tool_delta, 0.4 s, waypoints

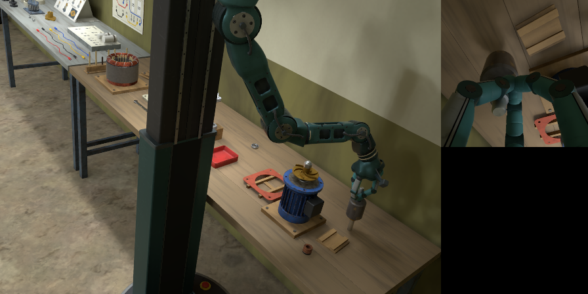R 573 817 1165, 0 100 0, -97 0 26, 0, tips 0 -5 151, 5 3 148, -5 3 152. Base. Camera 986, 7 51 86, 99 -13 0

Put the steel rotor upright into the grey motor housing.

R481488500500500500547t500531475i468482469m538478458 B500500500
